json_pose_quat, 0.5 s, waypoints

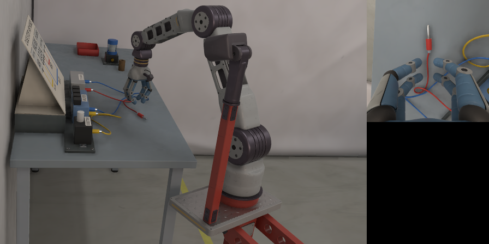R 906 28 913, 3 0 -100, 3 100 0, 22, tips 19 -19 146, 18 19 146, -18 19 146, -18 -19 146. Base. Camera -600 1148 1596, 68 -63 -38, -63 -76 13
{"arm": {"position": [0.906, 0.028, 0.913], "rotation": [0.014, 0.017, 1.000, -0.002], "gripper": 0.022, "thumb": [0.019, -0.019, 0.146], "index": [0.018, 0.019, 0.146], "middle": [-0.018, 0.019, 0.146], "ring": [-0.018, -0.019, 0.146]}, "base": [0.000, 0.000, 0.000]}

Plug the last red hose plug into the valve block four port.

{"arm": {"position": [0.865, 0.033, 0.873], "rotation": [-0.004, 0.002, 1.000, -0.002], "gripper": 0.023}}
